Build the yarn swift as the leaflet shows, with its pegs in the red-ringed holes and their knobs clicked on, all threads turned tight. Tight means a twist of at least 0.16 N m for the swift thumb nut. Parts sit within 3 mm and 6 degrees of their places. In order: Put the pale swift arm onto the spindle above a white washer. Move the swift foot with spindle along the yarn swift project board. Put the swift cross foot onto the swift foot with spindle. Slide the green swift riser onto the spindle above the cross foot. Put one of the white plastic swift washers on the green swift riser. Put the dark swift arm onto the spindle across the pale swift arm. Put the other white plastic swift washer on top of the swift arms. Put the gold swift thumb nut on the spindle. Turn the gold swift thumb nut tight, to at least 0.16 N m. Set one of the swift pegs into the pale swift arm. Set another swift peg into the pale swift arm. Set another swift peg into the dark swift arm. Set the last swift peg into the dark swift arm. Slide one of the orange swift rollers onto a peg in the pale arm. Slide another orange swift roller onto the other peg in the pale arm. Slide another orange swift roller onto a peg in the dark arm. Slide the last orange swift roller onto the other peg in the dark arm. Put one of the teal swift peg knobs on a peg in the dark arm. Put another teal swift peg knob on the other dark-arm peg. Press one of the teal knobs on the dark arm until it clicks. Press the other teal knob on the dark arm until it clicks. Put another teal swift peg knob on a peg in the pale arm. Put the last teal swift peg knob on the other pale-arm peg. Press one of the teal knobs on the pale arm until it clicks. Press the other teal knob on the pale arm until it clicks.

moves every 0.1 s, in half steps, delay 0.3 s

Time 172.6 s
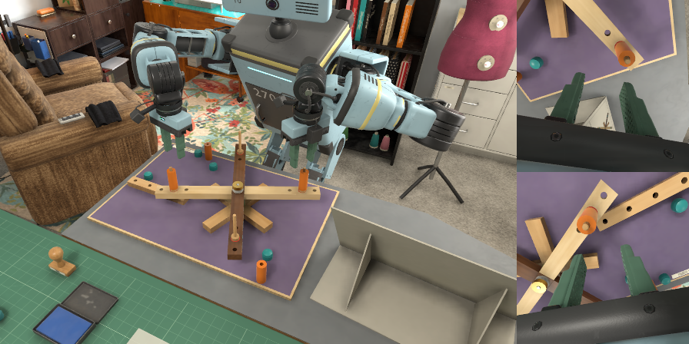C539 R448657468499600499422500562041e417607541 L529650441500600501584499555042e600619438

R533552624500496498500 L445534381496486501500e431502488
R533558620500496498500 L448552387496486501500
R531566611502496498500 L451572394498486500500
R525564583504496497500 L460594411498488500500
R516554554 L469608432496492501500
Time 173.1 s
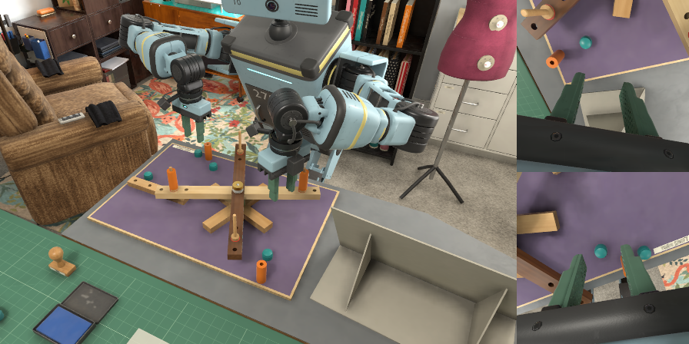C539 R457668501499600499419500559041e404609559 L514654410501600501576499565042e582619434

R508530525 L483596458496496501500
R503510508500500500500 L493574481e490526500
L499540494
hold
hold
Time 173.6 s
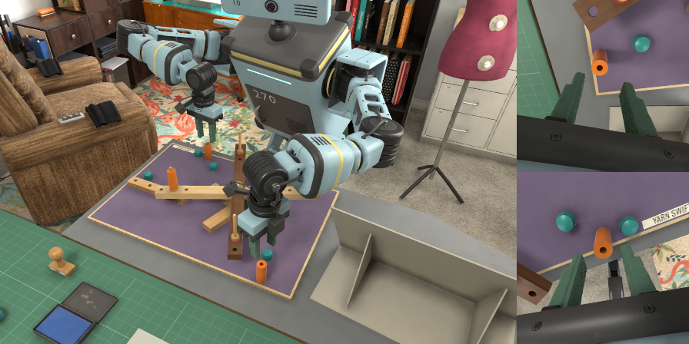C539 R461680516500600500418500557041e401615563 L506677392501600501570499571042e570629434

hold
R500524500 L496524503
R500546500 L495548505
R498550500e499524492 L497554505
R498540500e503516491 L498542500
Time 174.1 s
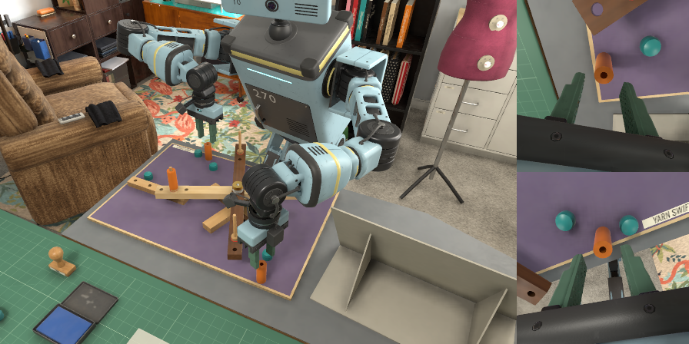C539 R461681516500600500418500557041e401615563 L506681392500600500571500571042e571630434

R500522500 L500524500
hold
hold
hold
R500500500500500500460 L500500500500500500460
